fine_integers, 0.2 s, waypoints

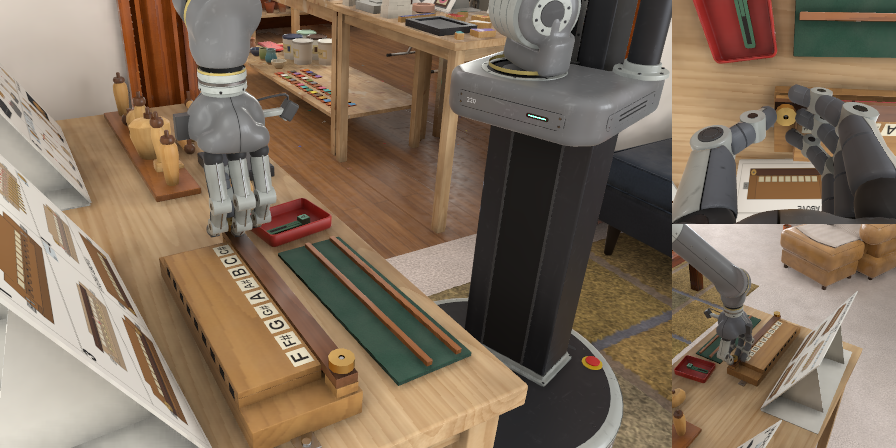R 651 -103 79, 0 0 -100, 30 95 0, 21, tips 0 -21 175, 30 13 176, 0 24 178, -30 14 176. Camera 1087 528 476, -63 -62 -48, -71 71 1
65145,-10256,7931,4797,30996,-34,2128,0,-2092,17496,3034,1331,17596,0,2367,17814,-3034,1355,17593

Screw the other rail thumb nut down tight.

65125,-10037,7933,11658,29141,-67,634,0,-1091,17196,3034,1348,17598,0,1359,17510,-3034,1374,17595
